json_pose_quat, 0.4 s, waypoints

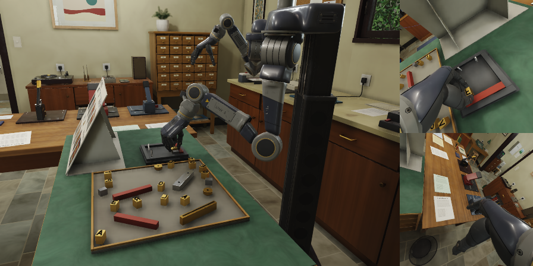R 340 -401 312, 0 0 -100, 97 -26 0, 96, tips 15 -12 123, 21 106 124, 4 106 125, -13 107 122, -28 104 102. L 431 135 39, -10 -23 -97, -92 -35 17, 8, tips 16 -30 124, 15 -62 125, 7 -45 63, -10 -42 56, -22 -42 51. Base. Camera 297 1156 446, 3 -95 -32, -100 -4 2
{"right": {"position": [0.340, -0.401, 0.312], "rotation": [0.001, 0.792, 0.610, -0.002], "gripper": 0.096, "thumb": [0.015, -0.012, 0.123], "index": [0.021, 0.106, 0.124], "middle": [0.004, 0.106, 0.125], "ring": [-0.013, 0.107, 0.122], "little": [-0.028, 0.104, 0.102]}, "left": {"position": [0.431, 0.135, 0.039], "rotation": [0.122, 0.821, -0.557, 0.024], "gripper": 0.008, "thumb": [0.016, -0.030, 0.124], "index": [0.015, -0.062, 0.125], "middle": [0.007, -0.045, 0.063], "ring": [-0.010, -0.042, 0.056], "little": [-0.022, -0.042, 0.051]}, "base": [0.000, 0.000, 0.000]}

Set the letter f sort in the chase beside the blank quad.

{"left": {"position": [0.430, 0.136, 0.038], "rotation": [0.122, 0.821, -0.558, 0.024], "gripper": 0.013, "thumb": [0.016, -0.026, 0.124], "index": [0.015, -0.066, 0.125], "little": [-0.021, -0.041, 0.051]}}
